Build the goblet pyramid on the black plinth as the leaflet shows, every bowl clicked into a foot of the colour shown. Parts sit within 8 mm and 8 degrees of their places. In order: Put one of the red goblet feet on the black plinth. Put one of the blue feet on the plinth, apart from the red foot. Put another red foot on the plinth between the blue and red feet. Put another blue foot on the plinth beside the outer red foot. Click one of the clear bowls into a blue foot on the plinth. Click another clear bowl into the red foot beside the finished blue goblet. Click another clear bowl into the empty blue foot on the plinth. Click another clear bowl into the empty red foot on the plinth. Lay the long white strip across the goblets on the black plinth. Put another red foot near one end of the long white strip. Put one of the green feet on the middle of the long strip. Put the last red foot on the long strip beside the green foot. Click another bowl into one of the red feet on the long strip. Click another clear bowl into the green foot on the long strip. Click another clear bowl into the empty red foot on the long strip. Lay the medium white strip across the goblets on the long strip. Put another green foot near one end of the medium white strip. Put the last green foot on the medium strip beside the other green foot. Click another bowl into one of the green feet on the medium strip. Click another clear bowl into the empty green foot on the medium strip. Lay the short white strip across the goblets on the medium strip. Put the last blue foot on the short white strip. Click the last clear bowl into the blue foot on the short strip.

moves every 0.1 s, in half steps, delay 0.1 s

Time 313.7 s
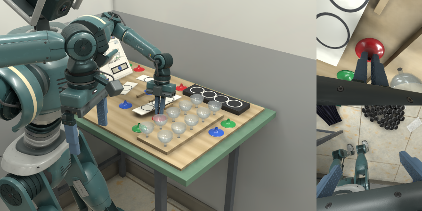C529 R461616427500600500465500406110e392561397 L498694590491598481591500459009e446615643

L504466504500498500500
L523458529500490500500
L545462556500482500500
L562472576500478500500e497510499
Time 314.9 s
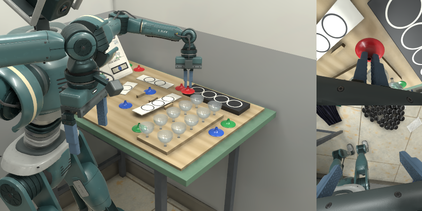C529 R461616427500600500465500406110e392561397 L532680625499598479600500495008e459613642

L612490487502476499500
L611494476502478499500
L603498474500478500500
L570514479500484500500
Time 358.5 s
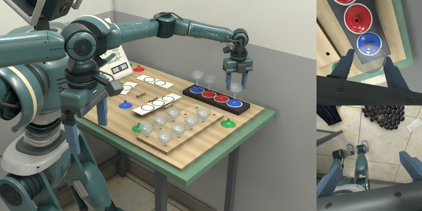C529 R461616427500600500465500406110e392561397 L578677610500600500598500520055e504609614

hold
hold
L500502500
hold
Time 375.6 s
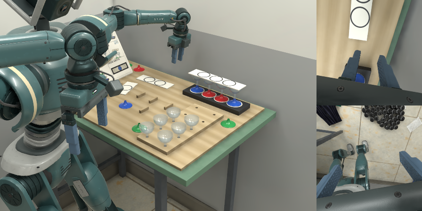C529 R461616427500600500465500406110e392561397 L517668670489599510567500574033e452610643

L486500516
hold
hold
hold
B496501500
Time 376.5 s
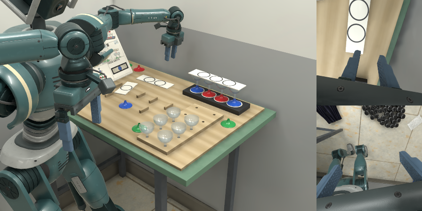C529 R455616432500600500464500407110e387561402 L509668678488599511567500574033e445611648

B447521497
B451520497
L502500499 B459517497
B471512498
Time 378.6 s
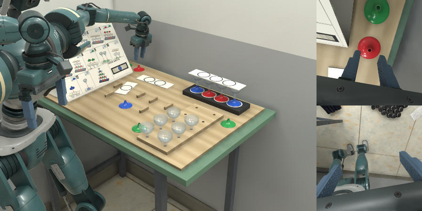C529 R432616452500600500463500407110e363561424 L471684717485598513568500574033e418613669

hold
hold
hold
L503514501502500499497
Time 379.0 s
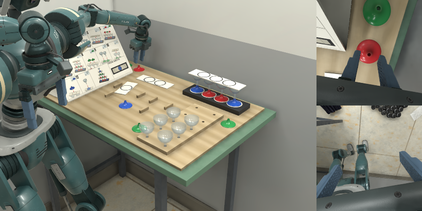C529 R432616452500600500463500407110e363561424 L471687718485598514568500574033e419613669

L504528500
L502532499
L502526499500500500476
L502516499
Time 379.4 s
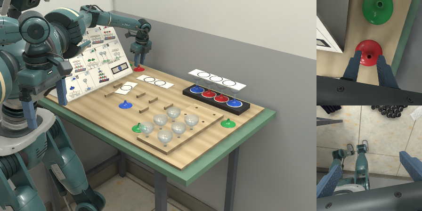C529 R432616452500600500463500407110e363561424 L471693718485598514568500574026e421614669

L500508500
hold
L500502500
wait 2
L500486500
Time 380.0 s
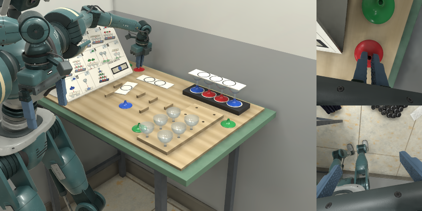C529 R432616452500600500463500407110e363561424 L471694718485598515568500574009e422614669

L503468496
L520456478e495496503
L542452456
L560458438
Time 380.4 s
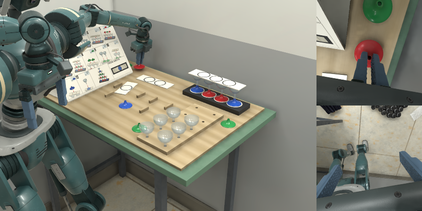C529 R432616452500600500463500407110e363561424 L473688716485598514568500574009e420613669

L568466427
L572470425
L572470425e546498494
L572472425e550496492
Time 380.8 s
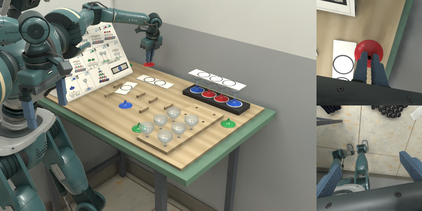C529 R432616452500600500463500407110e363561424 L487680701485598515568499574009e426611669

L573472424e557494489
L573472422
L571470423
L571470423498500501500
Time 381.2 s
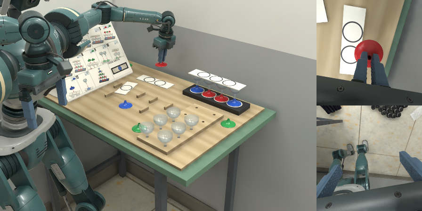C529 R432616452500600500463500407110e363561424 L503674685485598514568499574009e437610666

L572470425
L572470425
L572472425
L573472422
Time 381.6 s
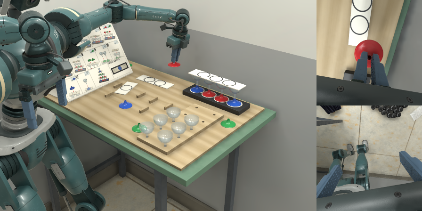C529 R432616452500600500463500407110e363561424 L518668668485598514568500574009e451607661

L573472424
L573470424
L572470425e574478433
L570472426
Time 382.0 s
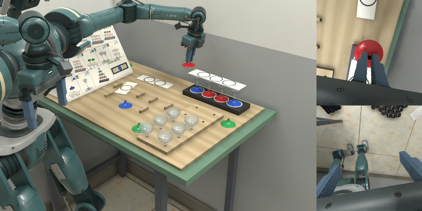C529 R432616452500600500463500407110e363561424 L534662652485598514568501574009e467604650

L565476433
L542500456
L519520479
L504520495
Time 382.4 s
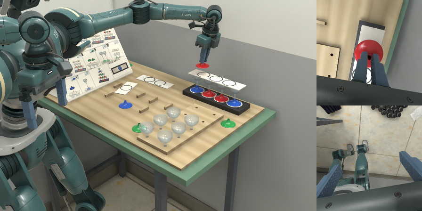C529 R432616452500600500463500407110e363561424 L547658638484598514568500574009e480601635

hold
hold
hold
L504514500
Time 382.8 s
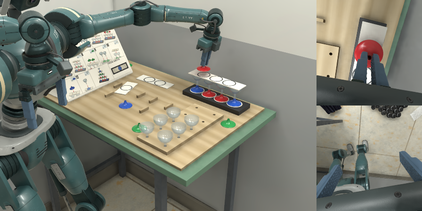C529 R432616452500600500463500407110e363561424 L547661637485598514568500574009e480602634

L506528499
L504532498
L502524499
L500514500
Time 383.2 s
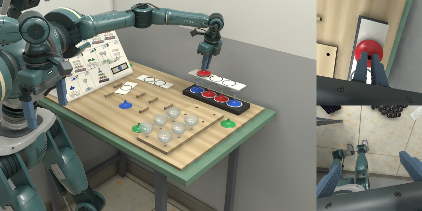C529 R432616452500600500463500407110e363561424 L548666637485598514568500574009e481604633

L500508500500500500521
L500506500
hold
hold
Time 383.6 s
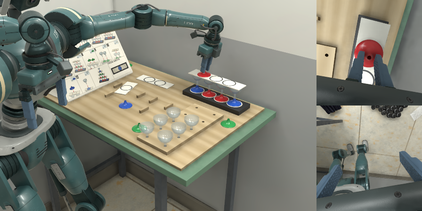C529 R432616452500600500463500407110e363561424 L548668637485598514568500574024e482605633

hold
hold
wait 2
L500484500
L496468505500504500540
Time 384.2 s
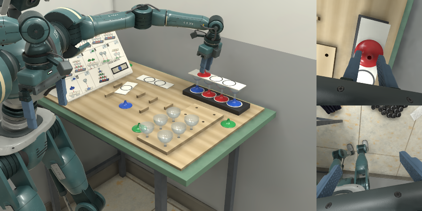C529 R432616452500600500463500407110e363561424 L548668637485598514568500574030e482605633

L473462525499516498540
L450464551498526496540
L432472569495532496540
L425480572494536496540
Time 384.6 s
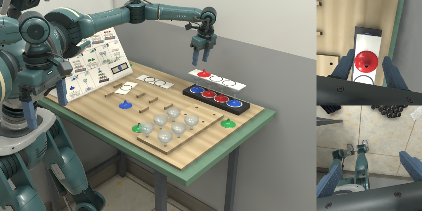C529 R432616452500600500463500407110e363561424 L541660644489598515577499564057e474602642

L423484573494536496540
L425482572495536498539
L424482575495536498500
L424484575493534499500
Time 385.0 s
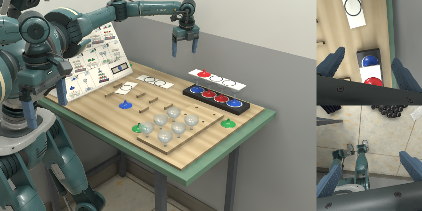C529 R432616452500600500463500407110e363561424 L525655660495599513591499540093e455605659

L423484573493534499500
L423482573495536498500e427532524
L423482573496536500500
L425484572494534501500
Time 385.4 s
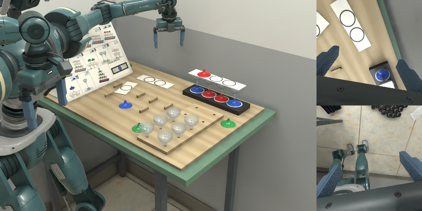C529 R432616452500600500463500407110e363561424 L508652676499600509599499515110e436610667

L423484573494534501500
L421484574494536501500e439494509
L421484574494536501500e441474508
L425486572494536501500e446462505
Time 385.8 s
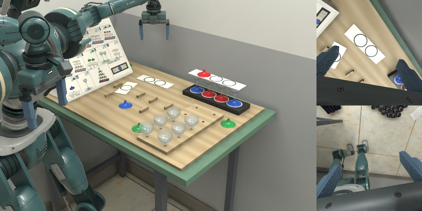C529 R432616452500600500463500407110e363561424 L491648692501600504599500489110e423613669

L431498571496530502500e458472501
L438516568496524502500
L451536559498514501500
L462550553
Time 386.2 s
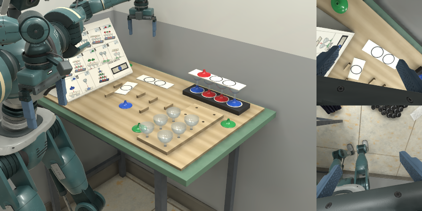C529 R432616452500600500463500407110e363561424 L477649707500600499595500469110e413608669

L471558544
L474564542
L476566541
L478564540e508520498
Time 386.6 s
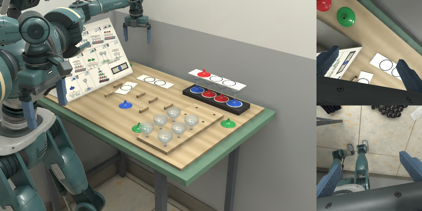C529 R432616452500600500463500407110e363561424 L470662717500600500595500468110e412609669

L478564540e515520499
L478564540e521522498
L479566538
L479566533500500500500
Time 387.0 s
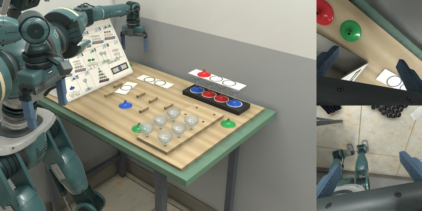C529 R432616452500600500463500407110e363561424 L466676726500600500595500468110e415614669

L487556522
L496540509
L501522502
hold
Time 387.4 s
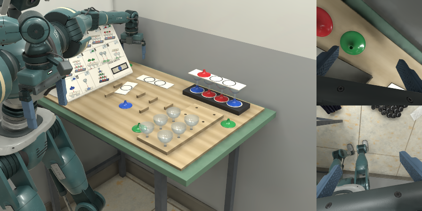C529 R432616452500600500463500407110e363561424 L463687730500600500595500468110e421618669

hold
hold
L501514497
L503528496
L503532496
